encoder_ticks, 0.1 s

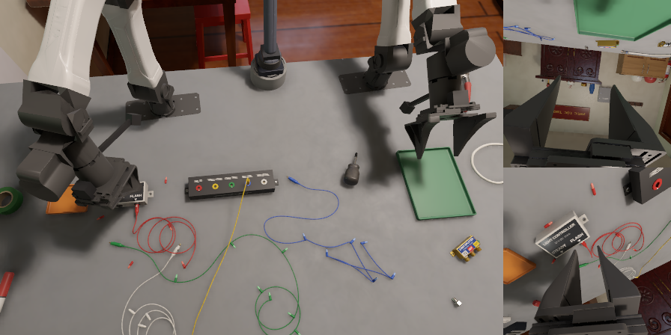R joints -22 -5 119 53 77 1, 311 -361 78, 28 13 -95, 34 91 22, 30. L joints -2 -42 156 1 85 -7, 354 298 114, 91 -7 -42, 11 99 8, 75. Camera 597 -158 713, -41 8 -91, 16 99 1
1794,1993,3405,2649,2925,2061,30,2030,1569,3824,2059,3012,1964,75

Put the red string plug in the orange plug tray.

1841,2017,3381,2643,2987,1979,30,2030,1569,3824,2059,3012,1964,75
